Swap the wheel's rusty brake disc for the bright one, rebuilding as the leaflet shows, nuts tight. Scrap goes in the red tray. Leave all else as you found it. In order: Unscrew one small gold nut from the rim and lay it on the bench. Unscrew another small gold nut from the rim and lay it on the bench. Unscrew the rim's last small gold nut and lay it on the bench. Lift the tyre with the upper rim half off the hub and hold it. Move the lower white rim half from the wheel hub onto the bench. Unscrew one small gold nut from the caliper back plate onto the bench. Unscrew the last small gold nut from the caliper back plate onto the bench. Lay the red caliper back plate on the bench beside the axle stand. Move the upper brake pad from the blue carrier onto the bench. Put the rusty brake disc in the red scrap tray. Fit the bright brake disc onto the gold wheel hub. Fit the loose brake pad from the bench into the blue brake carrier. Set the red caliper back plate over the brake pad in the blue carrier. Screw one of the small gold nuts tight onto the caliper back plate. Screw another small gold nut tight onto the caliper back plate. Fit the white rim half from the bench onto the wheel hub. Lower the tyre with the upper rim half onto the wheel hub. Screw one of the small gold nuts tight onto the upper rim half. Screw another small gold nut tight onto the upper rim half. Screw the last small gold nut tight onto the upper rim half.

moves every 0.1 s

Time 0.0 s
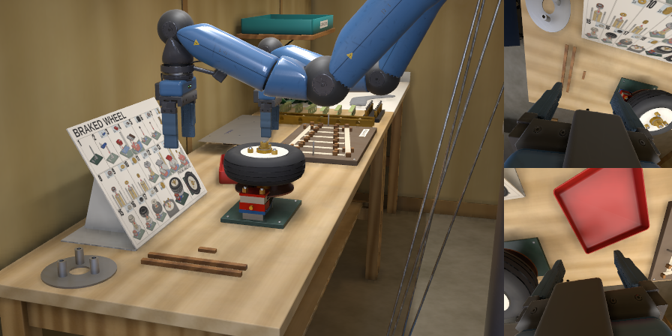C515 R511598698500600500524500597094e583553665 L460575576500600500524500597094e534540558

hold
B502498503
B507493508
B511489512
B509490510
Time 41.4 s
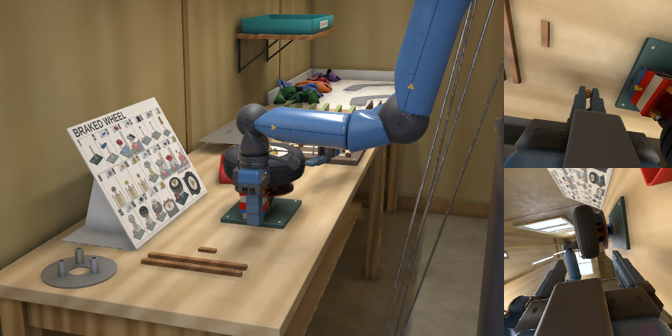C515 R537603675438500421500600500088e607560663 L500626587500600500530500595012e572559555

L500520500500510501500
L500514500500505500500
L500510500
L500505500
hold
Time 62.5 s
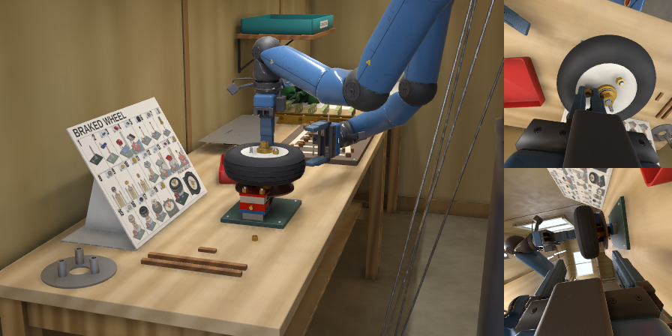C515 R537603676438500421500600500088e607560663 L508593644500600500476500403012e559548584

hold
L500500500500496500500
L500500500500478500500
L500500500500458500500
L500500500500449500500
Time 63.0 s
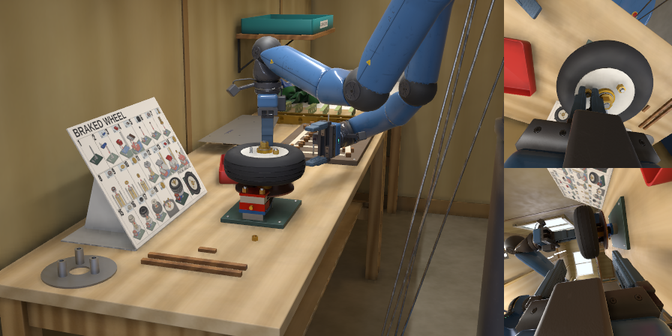C515 R537603676438500421500600500088e607560663 L508593644500600500509500400012e559548584

L500500500500447500500
L501500499500447500500
L501500499500447500500
L500500500500446500500
L500500499500446500500
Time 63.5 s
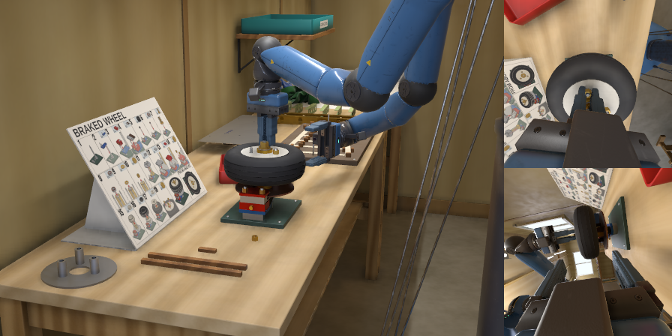C515 R537603676438500421500600500088e607560663 L508593644500600500589500455012e559548583

L501500499500447500500
L501500499500447500500
L501501500500447499500
L501501499500447499500
L501500499500447500500
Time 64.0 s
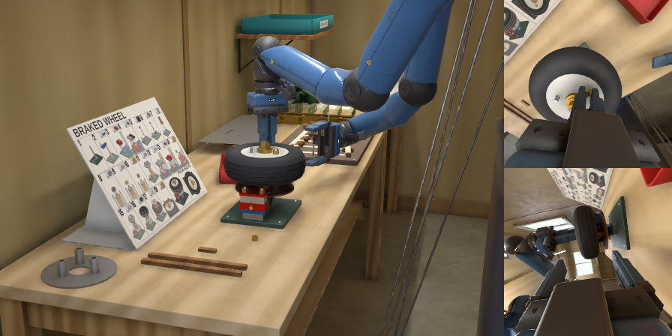C515 R537603676438500421500600500088e607560663 L508593644500600500586500551012e559548583

L501501499500447500500
L501501500500447499500
L501501499500447499500
L501501499500447500500
L501501500500447500500
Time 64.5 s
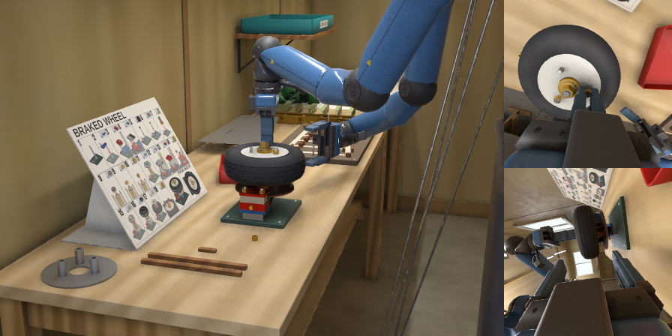C515 R537603676438500421500600500088e607560663 L508593644499600500503500600012e559548583

L501501500500447499500
L501501500500446499500
L501501500500446500500
L501501500500447500500
L501501500500447500500
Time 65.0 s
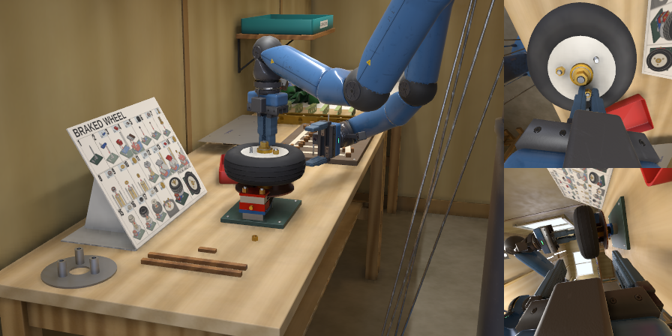C515 R537603675438500421500600500088e607560663 L508593644500600500417500556012e559548584

L501501500500447500500
L501501500500447500500
L500501500501451500500
L500501500501469500500
L501501500500489500500
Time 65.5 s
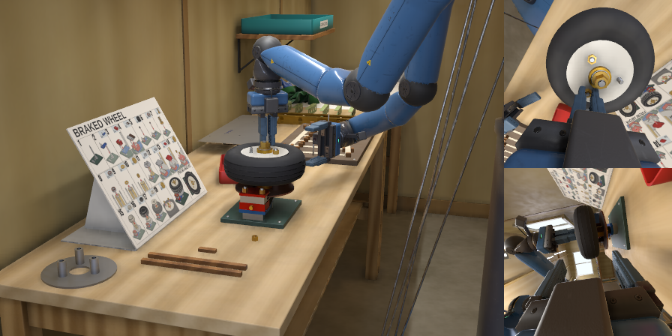C515 R537603675438500421500600500088e607560663 L508593644500600500404500473012e559548584

hold
hold
L500501500500501500510
L500501500500501500507
hold
hold
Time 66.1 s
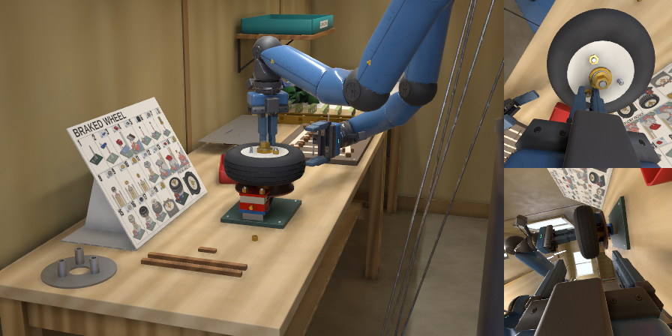C515 R537603676438500421500600500088e607560663 L508593644500600500404500472020e559548584

L500499500
L500490500
L500482500500504500500
L500486500500522500500
L500496500500542500500
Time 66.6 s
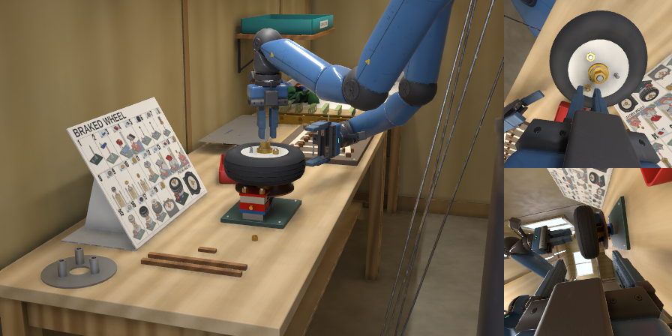C515 R537603676438500421500600500088e607560663 L508588644500600500401500486019e559548584

L500500500500551500500
L500500500500553500500
L500500499500553500500
L501500499500553500500
L501500500500553500500
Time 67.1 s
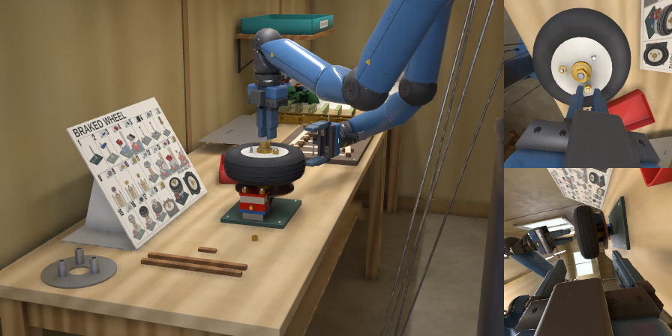C515 R537603676438500421500600500088e607560663 L508588643500600500434499575019e559548584

L500499500499553500500
L500499500499553500500
L500500500500553500500
L500500500500554500500
L500500500500553500500
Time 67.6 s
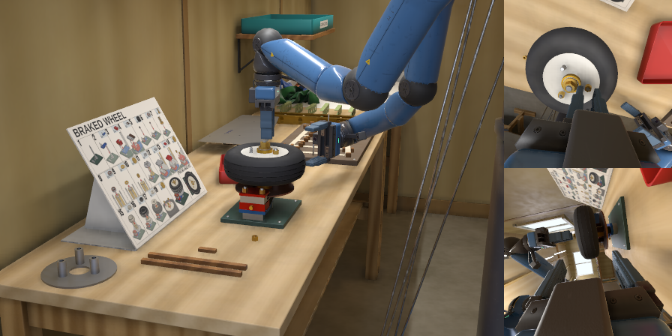C515 R537603676438500421500600500088e607560663 L508588644500600500528500596019e559548584

L500500500500553500500
L500500500500553500500
L500500500500553500500
L500499500500553500500
L500499500500553500500
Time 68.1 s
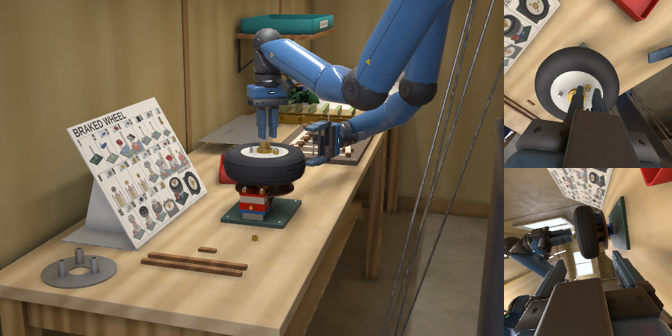C515 R537603676438500421500600500088e607560663 L508588644500600500596500528019e559548584

L500500500500553500500
L501500500499553500500
L501500500500553500500
L500500500500554500500
L500500499500554500500
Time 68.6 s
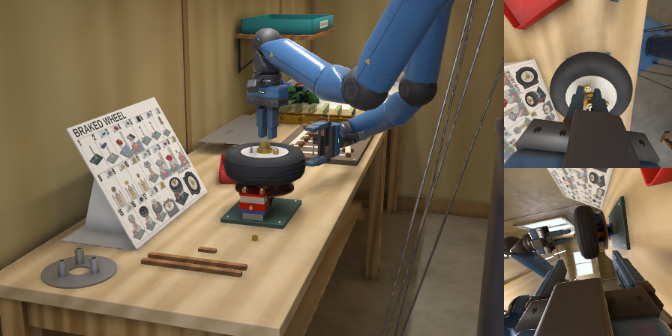C515 R537603676438500421500600500088e607560663 L508588644500600500575500433019e558548584

L500499500500553500500
L500500500500553500500
L500500500500553500500
L501501500500549500500
L500508500500531500500
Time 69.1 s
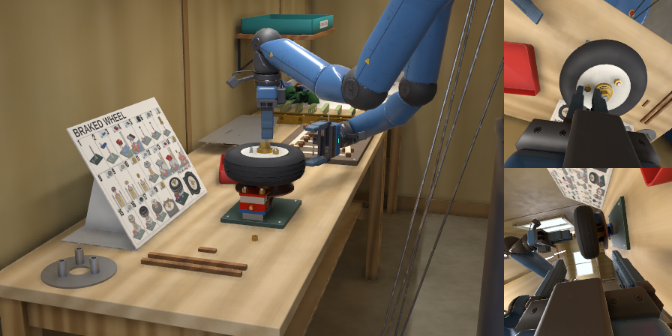C515 R537603676438500421500600500088e607560663 L508589644500600500486500401019e558548584

L500515499
L500512499
L500506500
hold
hold
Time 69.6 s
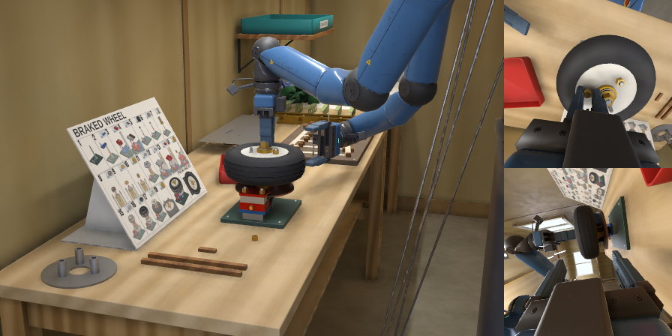C515 R537603676438500421500600500088e607560663 L508594644500600500477500403019e559548584

L500499500501500500481
hold
hold
hold
L500500500500497500500
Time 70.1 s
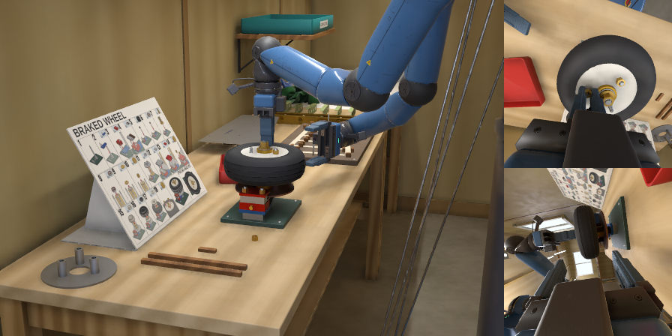C515 R537603676438500421500600500088e607560663 L508593644500600500477500403012e559548583

L500500500500478500500
L500500500500458500500
L500500500500449500500
L500500500500447500500
L500500500500447500500
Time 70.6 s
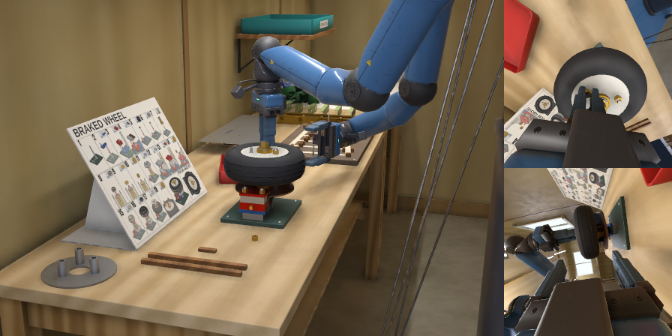C515 R537603676438500421500600500088e607560663 L508593644500600500547500412012e559548583

L500500499500447500500
L500500499500447500500
L500500499499447500500
L500500499499446500500
L501500499500446500500
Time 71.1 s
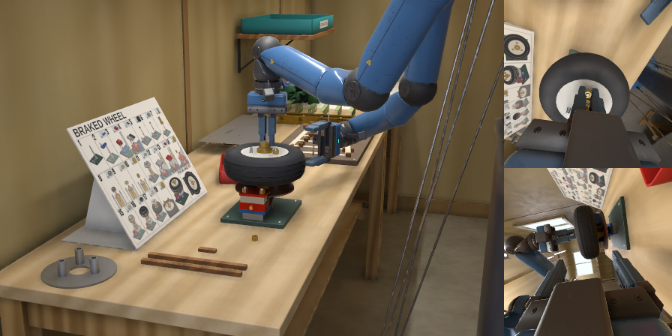C515 R537603676438500421500600500088e607560663 L508593644500600500600500493012e559548584

L501500499500447500500
L501500499500447500500
L501500499500447500500
L501501500500447499500
L501501500500447499500
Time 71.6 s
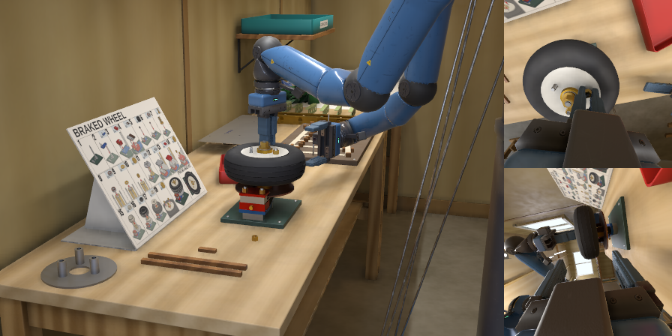C515 R537603676438500421500600500088e607560663 L508593644500600500559500581012e559548584

L501500499500447500500
L501501499500447500500
L501501500500447499500
L501501500500447500500
L501501500500447500500
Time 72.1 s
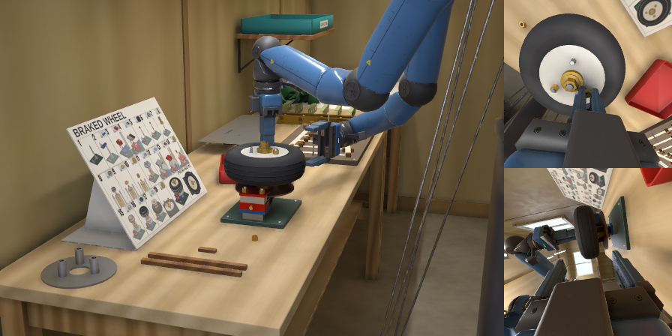C515 R537603676438500421500600500088e607560663 L508593644500600500464500593012e559548584

L501501500500446500500
L501501500500447500500
L501501500500447500500
L500501500500447500500
L500501500501447500500
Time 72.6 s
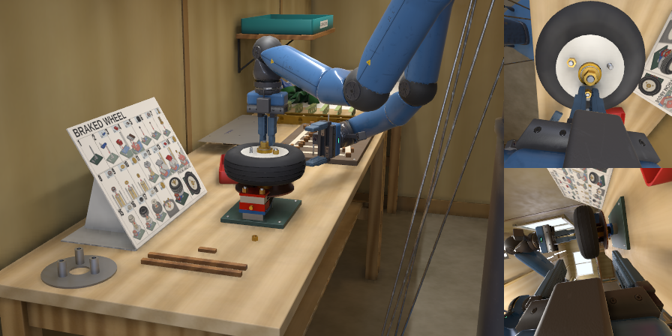C515 R537603675438500421500600500088e607560663 L508593644500600500402500519012e559548584

L500501500501450500500
L500501500500469500500
L500501500500489500500
hold
hold
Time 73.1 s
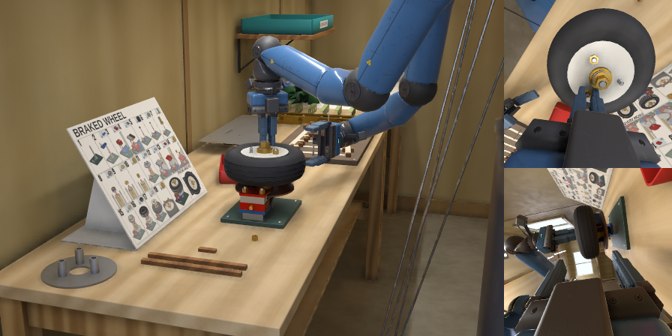C515 R537603676438500421500600500088e607560663 L508593644500600500404500471012e559548584

L500501500500501500510
L500501500500501500506
hold
hold
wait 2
L501498500
